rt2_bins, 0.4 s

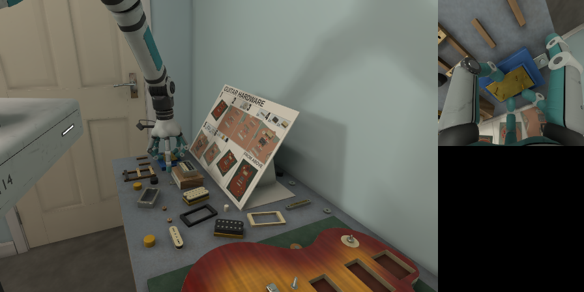R 327 524 22, 8 -2 -100, 94 32 7, 42, tips 0 -32 133, 90 -29 145, 16 23 132, -16 22 132, -91 -32 144. Camera 359 -325 428, 16 91 -39, 99 -15 4

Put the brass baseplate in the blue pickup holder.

0 128 128 128 128 128 128 189 128 124 130 128 128 128 128 132 130 128 131 129 127 126 128
